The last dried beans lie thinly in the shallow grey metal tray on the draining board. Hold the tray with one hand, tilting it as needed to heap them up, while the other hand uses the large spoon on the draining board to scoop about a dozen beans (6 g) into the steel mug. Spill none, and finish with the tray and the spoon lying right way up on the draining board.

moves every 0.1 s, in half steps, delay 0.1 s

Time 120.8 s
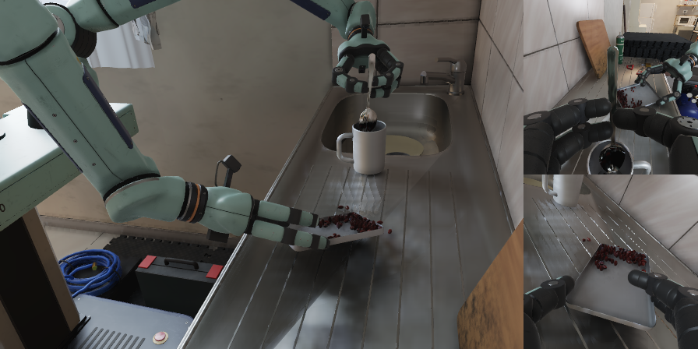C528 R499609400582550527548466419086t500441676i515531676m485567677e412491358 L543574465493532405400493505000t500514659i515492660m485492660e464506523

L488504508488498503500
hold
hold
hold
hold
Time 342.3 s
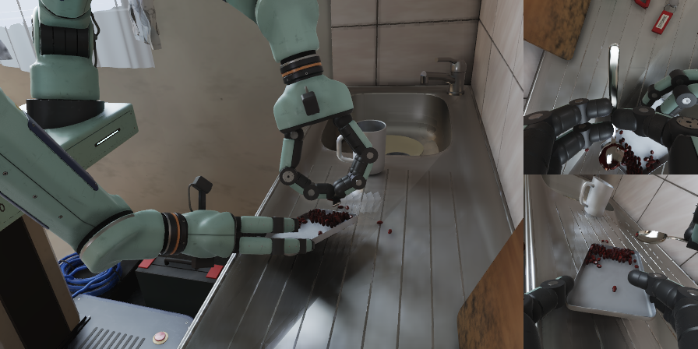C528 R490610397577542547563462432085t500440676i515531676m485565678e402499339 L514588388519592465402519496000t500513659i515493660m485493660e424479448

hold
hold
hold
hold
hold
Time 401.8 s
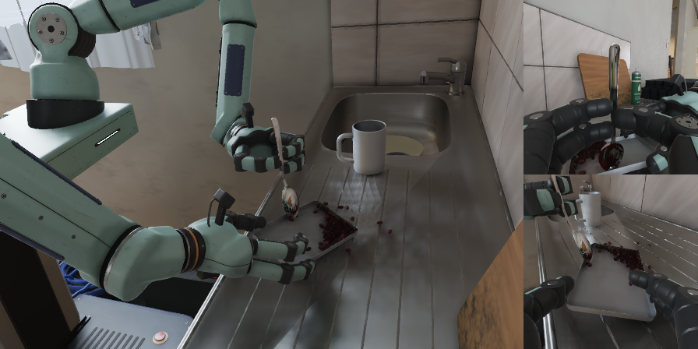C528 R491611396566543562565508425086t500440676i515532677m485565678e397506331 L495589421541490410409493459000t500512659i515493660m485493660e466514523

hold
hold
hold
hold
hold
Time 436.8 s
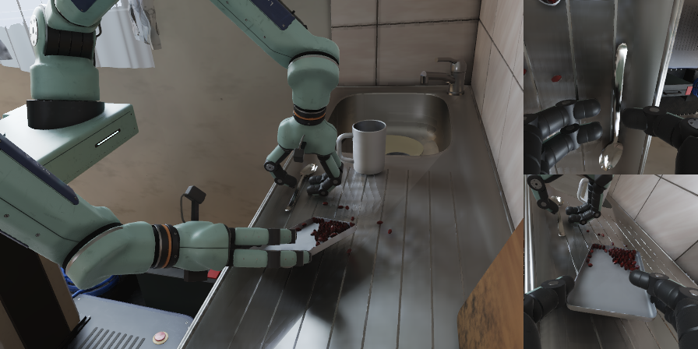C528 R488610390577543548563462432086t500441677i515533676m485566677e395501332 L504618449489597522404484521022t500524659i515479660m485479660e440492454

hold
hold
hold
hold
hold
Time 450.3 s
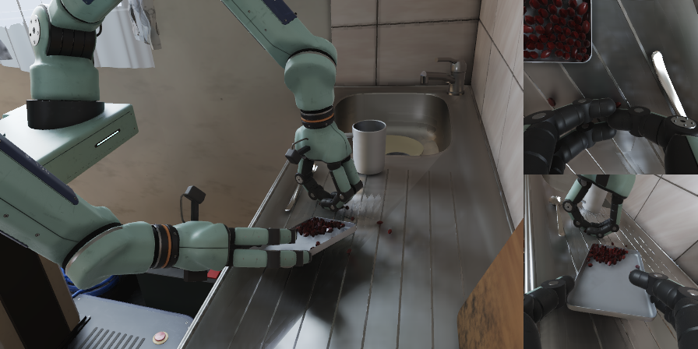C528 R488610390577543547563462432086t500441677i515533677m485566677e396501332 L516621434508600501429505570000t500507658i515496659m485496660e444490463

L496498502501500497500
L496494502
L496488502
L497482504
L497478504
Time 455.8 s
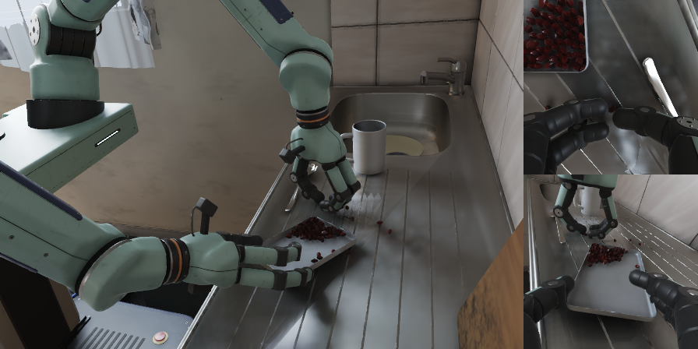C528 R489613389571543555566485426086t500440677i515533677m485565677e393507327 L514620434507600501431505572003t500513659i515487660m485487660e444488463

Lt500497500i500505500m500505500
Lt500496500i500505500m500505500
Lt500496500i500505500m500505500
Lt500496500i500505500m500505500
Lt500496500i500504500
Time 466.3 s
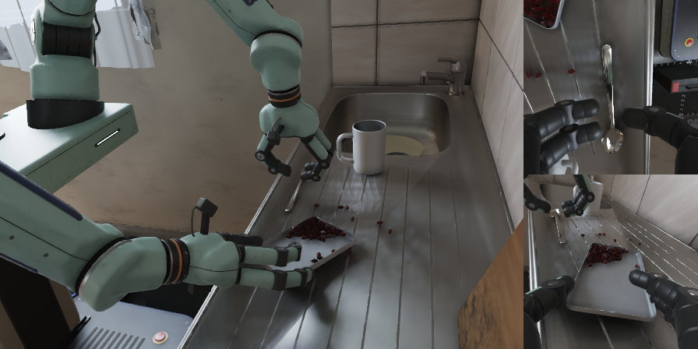C528 R489613389571543555566485426086t500440677i515533677m485565677e393507327 L502611449507598516406501535024t500524659i515478660m485478660e430477457

hold
hold
hold
hold
hold
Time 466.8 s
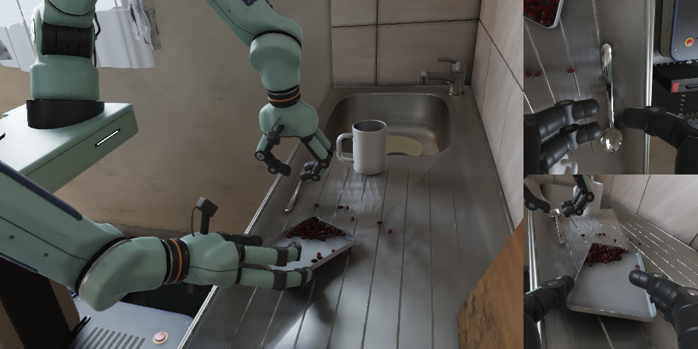C528 R489613389572543555566485426086t500440677i515533677m485565677e393507327 L502611449507598516406501535024t500524659i515478660m485478660e430477457

hold
hold
L497506504
L497512504
L498522501
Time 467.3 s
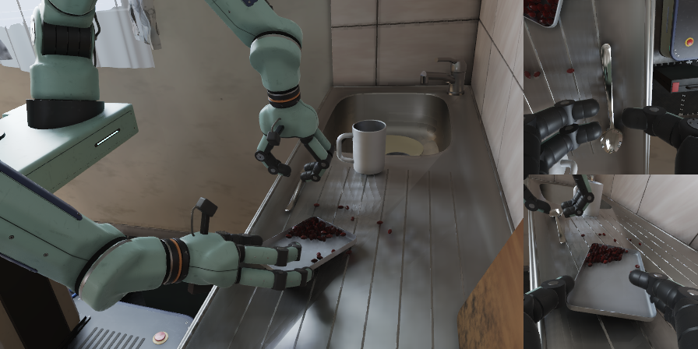C528 R489613389572543555566485426086t500440677i515533677m485565677e393507327 L502612449507598517406501535024t500524659i515478660m485478660e431478457

L498528501500500500500
L498532501
R495500504502500499500t500522498i500499499m500462498 L496532502
L496524502
L496516502
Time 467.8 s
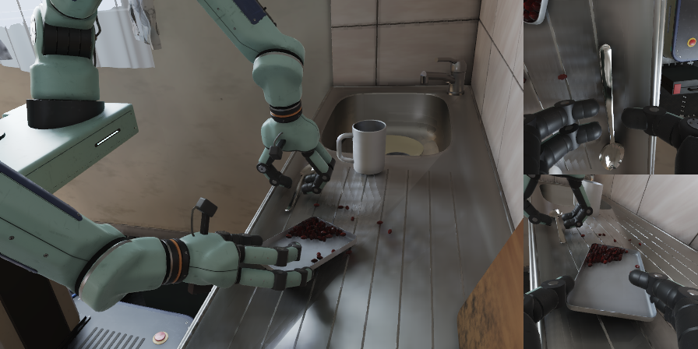C528 R489613389572543555566485426086t500440677i515532676m485565677e393507327 L502619449507598517406500535024t500524659i515478660m485478660e434482455

L498508501
Rt500523498
Li500499501
Rm500463498 Lt500497500i500500501m500502500
Lt500494500i500504501m500505500
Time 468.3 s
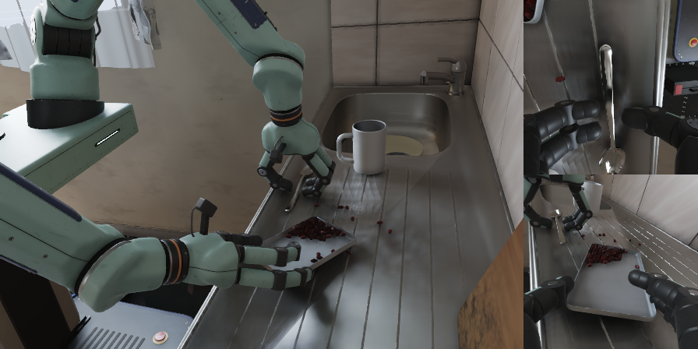C528 R489613389572543555566485426085t500440676i515532676m485565677e393507327 L502620449507598516406501535023t500524659i515478659m485478660e434483455

Lm500505500
Lt500496500i500504501m500505500
Lt500497500i500504501m500505500
Lt500497500i500504501m500505500
Lt500497500i500504501m500505500
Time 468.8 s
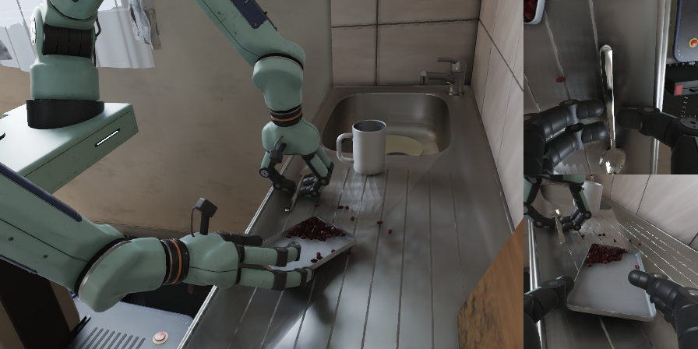C528 R489613389572543555566485426085t500440676i515532676m485565677e393507327 L502620449507598516406501535011t500517659i515483659m485485660e434483455

Lt500496500i500504501m500505500
Lt500496500i500504501m500505500
Lt500500499i500500501m500501499
Lt500499498i500500499m500501498
Lt500498498i500501499m500502498
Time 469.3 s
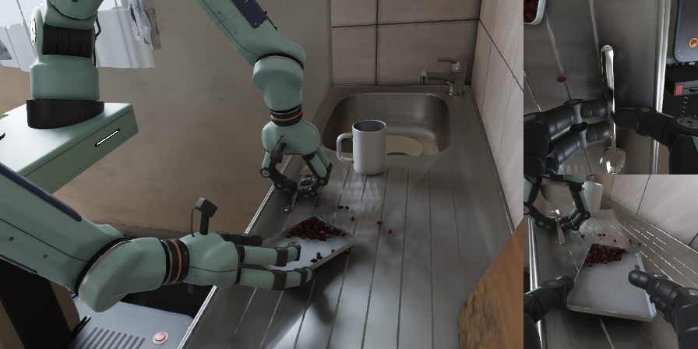C528 R489613389572543555566485426085t500440676i515532676m485565677e393507327 L502620449507598516406501535005t500515659i515487660m485489661e434483455

Lt500497498
Li500502500
hold
hold
Lm500503499
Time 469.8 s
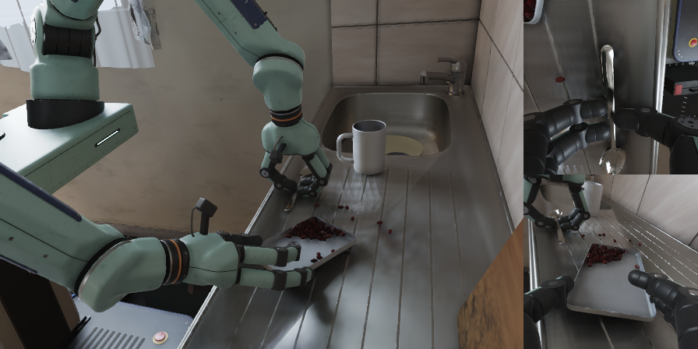C528 R489613389572543555566485426085t500440676i515532676m485565677e393507327 L502620449507598516406501535004t500514658i515487659m485489660e434483455

hold
hold
hold
hold
hold
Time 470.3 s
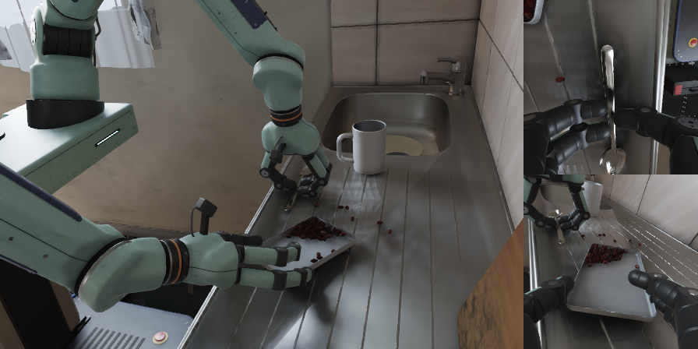C528 R489613389572543555566485426085t500440676i515532676m485565677e393507327 L502620449507598516406501535004t500514658i515487659m485489660e434483455

L496496502
L496488502
L498476501
L498466501t500498499i500502499e513520496
L498462501
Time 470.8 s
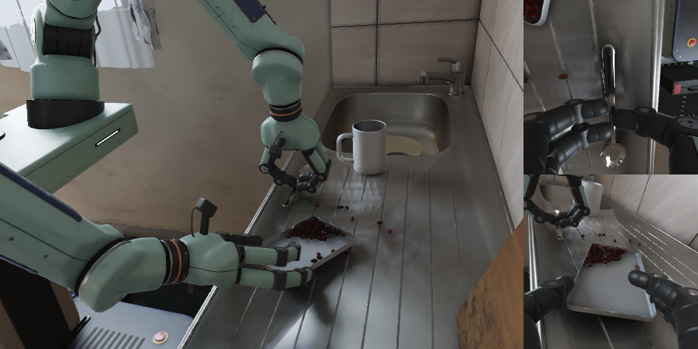C528 R489613389572543555566485426085t500440676i515532676m485565677e393507327 L502615449507598516406501535001t500513657i515488659m485491659e432480456

L496462502
L497472504i500501500m500502500
L497482504
L496492502
Lt500498500m500502499
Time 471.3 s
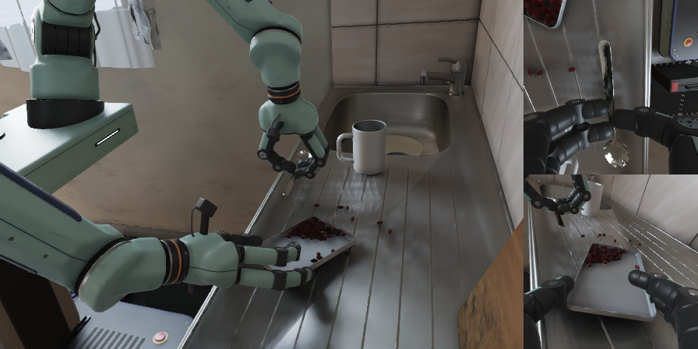C528 R489613389572543555566485426085t500440676i515532676m485565677e393507327 L502609449507598516406501535000t500513657i515489659m485491660e429476457

Li500501500
hold
hold
Lt500498499
Lm500503498
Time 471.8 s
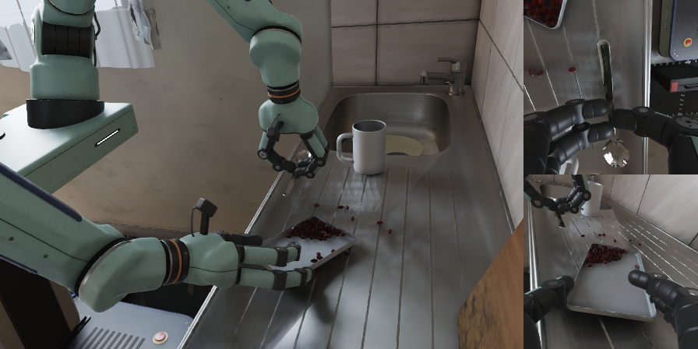C528 R489613389572543555566485426085t500440676i515532676m485565677e393507327 L502609449507598516406501535000t500512658i515489659m485491660e429476457

hold
hold
hold
hold
hold
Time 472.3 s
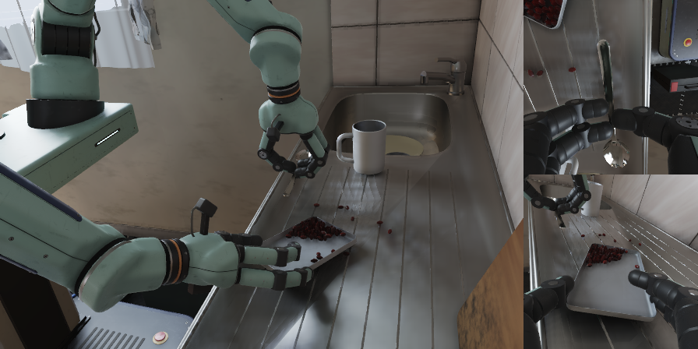C528 R489613389572543555566485426085t500440676i515532676m485565677e393507327 L502609449507598516406501535000t500512658i515489659m485492660e429476457

hold
hold
hold
hold
hold
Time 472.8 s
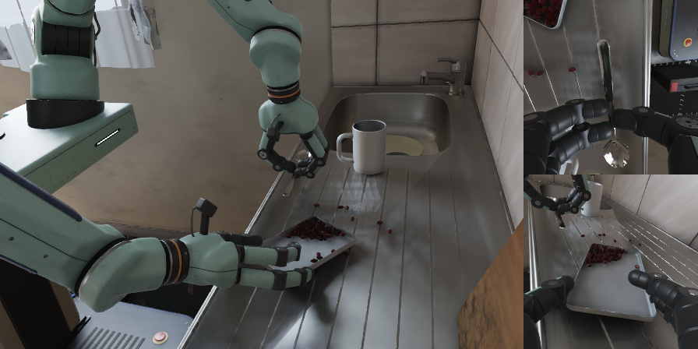C528 R489613389572543555566485426085t500440676i515532676m485565677e393507327 L502609449507598516406501535000t500512658i515489659m485492660e429476457

hold
hold
hold
hold
hold
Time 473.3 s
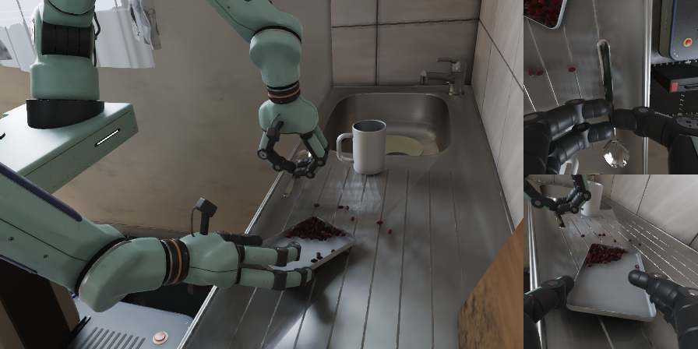C528 R489613389572543555566485426085t500440676i515532676m485565677e393507327 L502609449507598516406501535000t500512658i515489659m485492660e429476457

hold
hold
hold
hold
hold
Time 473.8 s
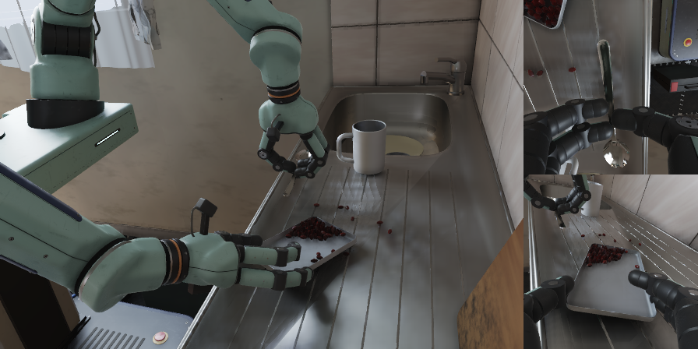C528 R489613389572543555566485426085t500440676i515532676m485565677e393507327 L502609449507598516406501535000t500512658i515489659m485492660e429476457

hold
hold
hold
hold
hold
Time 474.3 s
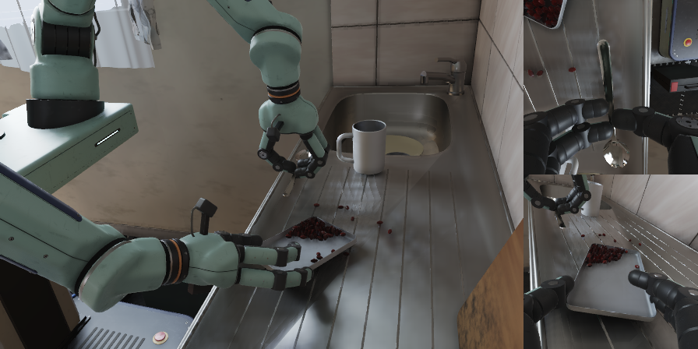C528 R489613389572543555566485426085t500440676i515532676m485565677e393507327 L502609449507598516406501535000t500512658i515489659m485492660e429476457

hold
hold
hold
hold
hold
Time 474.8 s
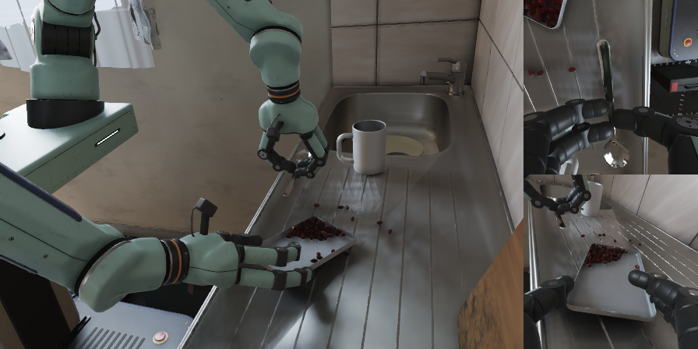C528 R489613389572543555566485426085t500440676i515532676m485565677e393507327 L502609449507598516406501535000t500512658i515489659m485492660e429476457

hold
hold
hold
hold
hold
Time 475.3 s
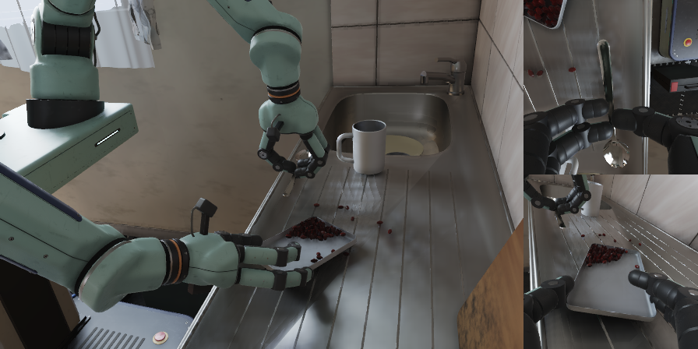C528 R489613389572543555566485426085t500440676i515532676m485565677e393507327 L502609449507598516406501535000t500512658i515489659m485492660e429476457

hold
hold
hold
hold
hold
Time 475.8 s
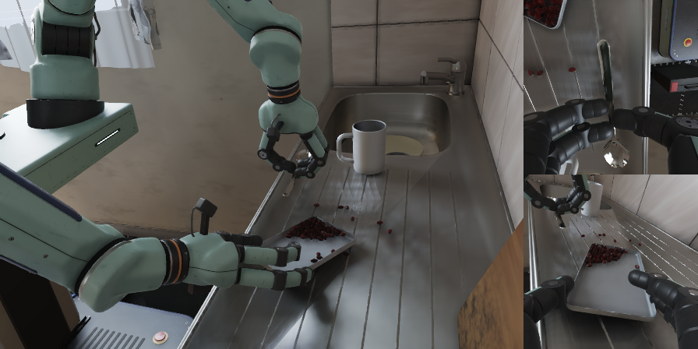C528 R489613389572543555566485426085t500440676i515532676m485565677e393507327 L502609449507598516406501535000t500512658i515489659m485492660e429476457

hold
hold
hold
hold
hold
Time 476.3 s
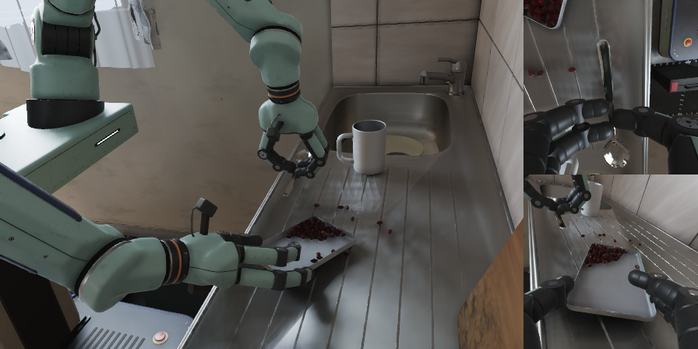C528 R489613389572543555566485426085t500440676i515532676m485565677e393507327 L502609449507598516406501535000t500512658i515489659m485492660e429476457

hold
hold
hold
hold
hold
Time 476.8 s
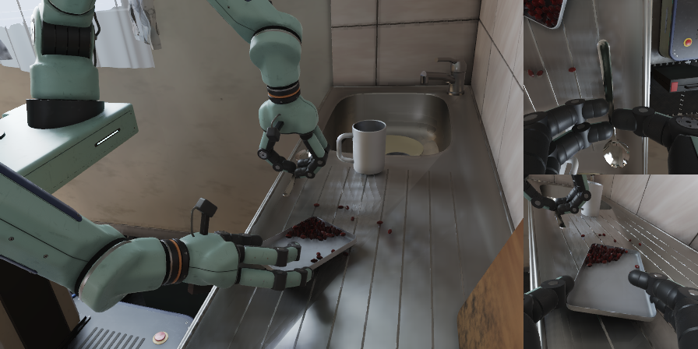C528 R489613389572543555566485426085t500440676i515532676m485565677e393507327 L502609449507598516406501535000t500512658i515489659m485492660e429476457

hold
hold
hold
hold
hold
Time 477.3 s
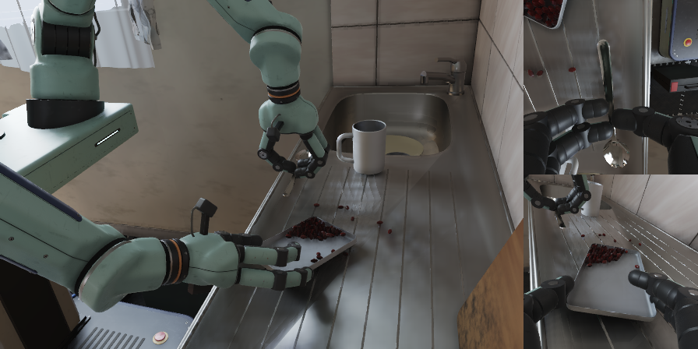C528 R489613389572543555566485426085t500440676i515532676m485565677e393507327 L502609449507598516406501535000t500512658i515489659m485492660e429476457

hold
hold
hold
hold
hold
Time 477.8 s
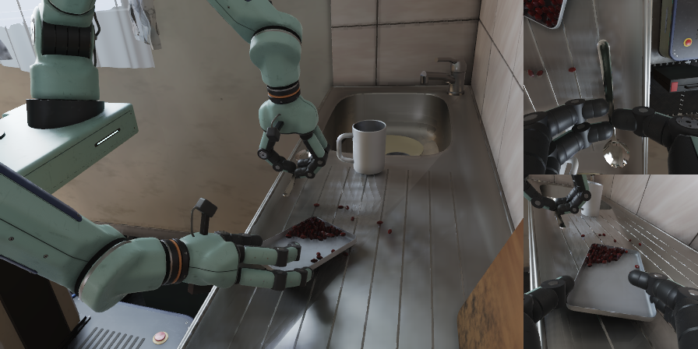C528 R489613389572543555566485426085t500440676i515532676m485565677e393507327 L502609449507598516406501535000t500512658i515489659m485492660e429476457

hold
hold
hold
hold
hold
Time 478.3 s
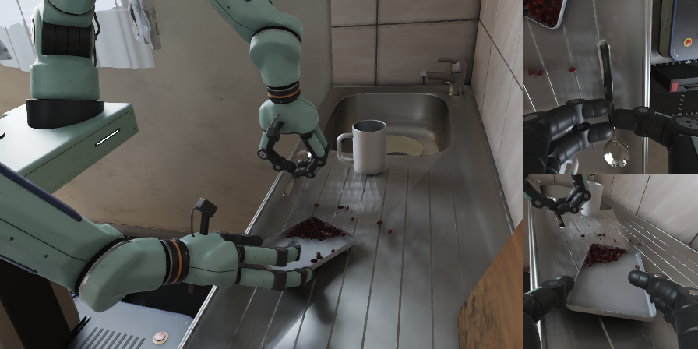C528 R489613389572543555566485426085t500440676i515532676m485565677e393507327 L502609449507598516406501535000t500512658i515489659m485492660e429476457

hold
hold
hold
hold
hold
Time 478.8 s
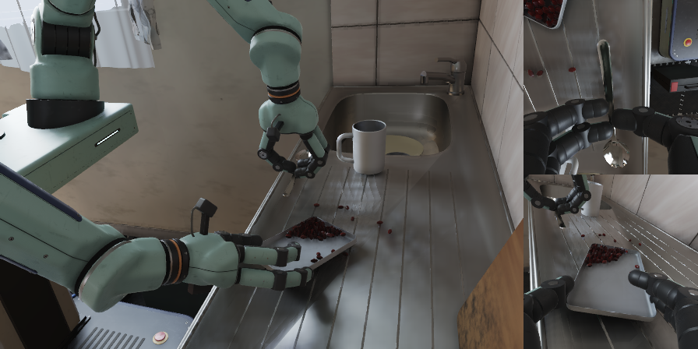C528 R489613389572543555566485426085t500440676i515532676m485565677e393507327 L502609449507598516406501535000t500512658i515489659m485492660e429476457

hold
hold
hold
hold
hold
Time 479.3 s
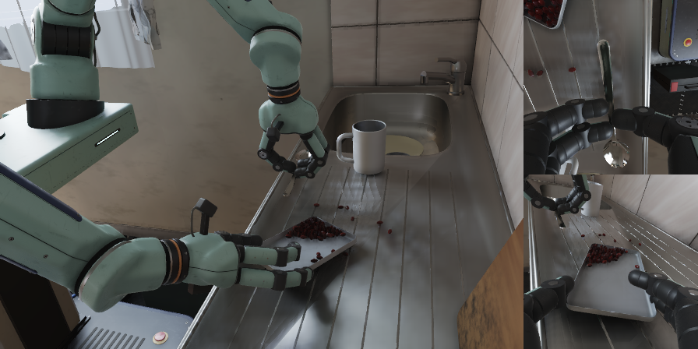C528 R489613389572543555566485426085t500440676i515532676m485565677e393507327 L502609449507598516406501535000t500512658i515489659m485492660e429476457

hold
hold
hold
hold
hold
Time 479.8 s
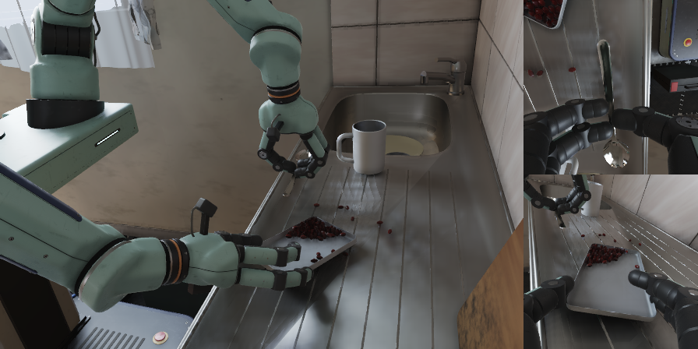C528 R489613389572543555566485426085t500440676i515532676m485565677e393507327 L502609449507598516406501535000t500512658i515489659m485492660e429476457

hold
hold
hold
hold
hold
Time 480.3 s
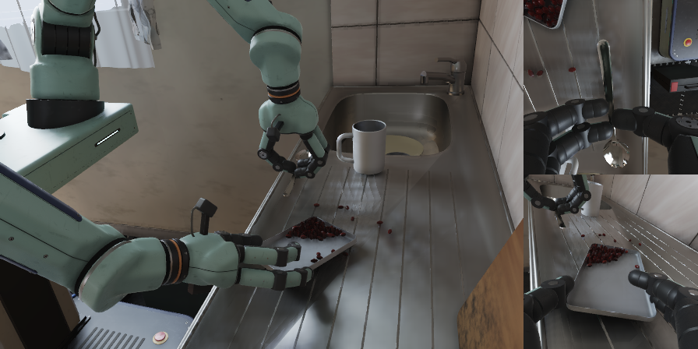C528 R489613389572543555566485426085t500440676i515532676m485565677e393507327 L502609449507598516406501535000t500512658i515489659m485492660e429476457

hold
Li500501501m500504498
hold
hold
hold
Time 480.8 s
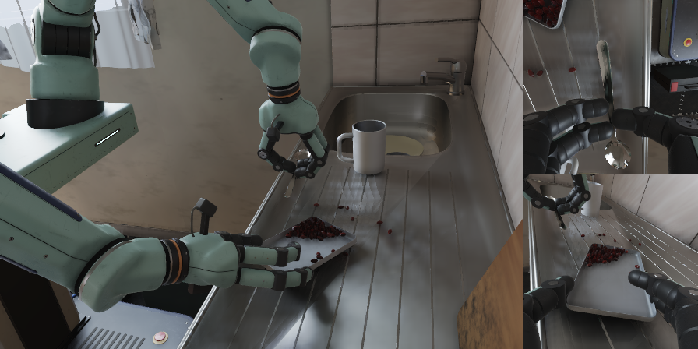C528 R489613389572543555566485426085t500440676i515532676m485565677e393507327 L502609449507598516406501535000t500512658i515489660m485492660e429476457

hold
hold
hold
hold
hold
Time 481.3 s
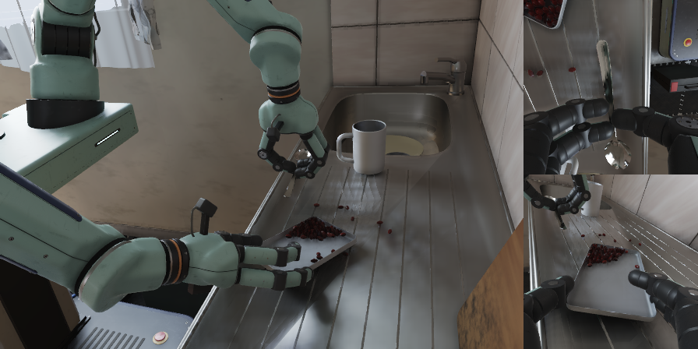C528 R489613389572543555566485426085t500440676i515532676m485565677e393507327 L502609449507598516406501535000t500512658i515489660m485492660e429476457

hold
hold
hold
hold
hold
